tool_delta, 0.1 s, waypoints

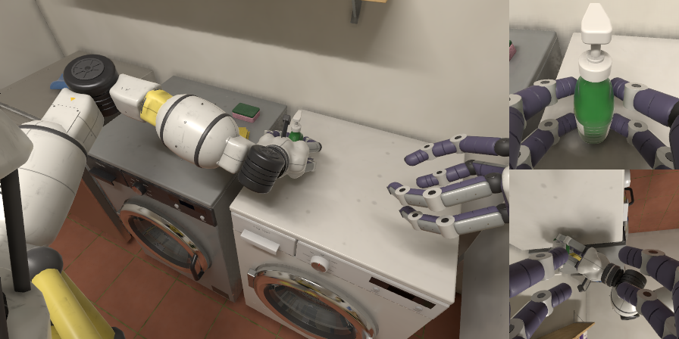R 301 456 377, -61 64 47, -62 0 -79, 70, tips 29 -48 235, 29 47 235, -29 47 235, -29 -48 235. L 107 658 717, 33 53 78, 92 0 -39, 40, tips 29 32 234, 29 -33 234, -29 -36 234, -29 34 235. Camera 704, -3 73 69, 100 4 0

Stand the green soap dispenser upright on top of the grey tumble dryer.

R499501500500501501500t500500500i500500500m500500500r500500500 L552482478500500500485t500494498i500511497m500511497r500488497
